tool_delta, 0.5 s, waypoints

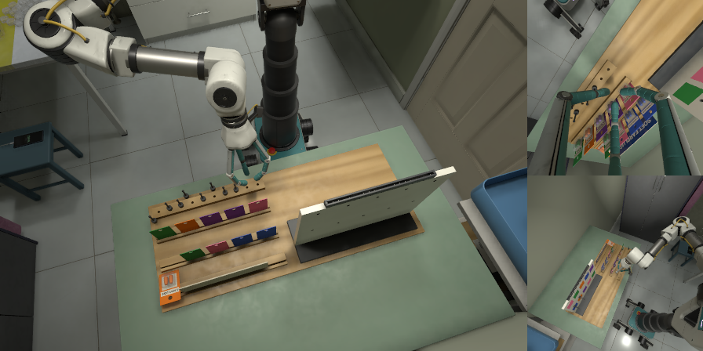R -66 767 375, 9 97 -23, 41 -24 -88, 24, tips 0 -19 200, 16 9 199, -16 9 199. Base. Camera 889, -3 90 44, 100 4 0

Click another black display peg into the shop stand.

R460471515528502498500t500500500i500500500m500500500 B500500500
